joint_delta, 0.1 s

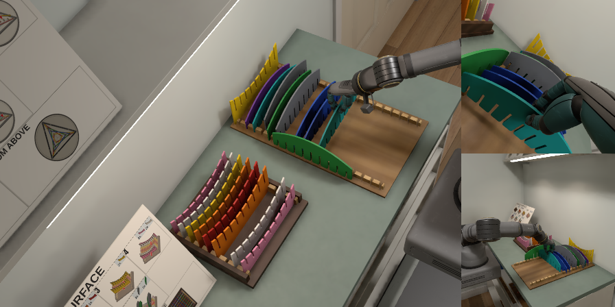R joints 88 69 82 124 -104 38 50, 487 -78 104, 5 8 -100, 100 2 5, 0, tips 13 32 104, 17 44 105, 4 45 105. Torso joints 580. Base. Camera 9 821 1453, 40 -39 -83, -82 -55 -14

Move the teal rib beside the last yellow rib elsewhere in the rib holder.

R508504499511473495534500t502509497i500494497m500497499 B500500500
